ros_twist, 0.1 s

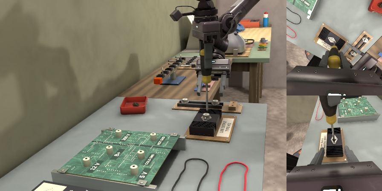R 428 -157 89, 11 78 -61, 99 -14 0, 60. L 438 -91 198, 0 0 -100, 32 -95 0, 29. Base. Camera 421 832 397, 21 -93 -30, -98 -20 -8

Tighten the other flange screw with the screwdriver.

right_twist: {linear: {x: 0.000, y: 0.000, z: 0.000}, angular: {x: 0.00, y: 0.00, z: 0.00}}
right_gripper: {position: 0.060}
left_twist: {linear: {x: 0.001, y: 0.001, z: 0.029}, angular: {x: 0.01, y: 0.03, z: 0.23}}
left_gripper: {position: 0.000}
cmd_vel: {linear: {x: 0.000, y: 0.000}, angular: {z: 0.00}}
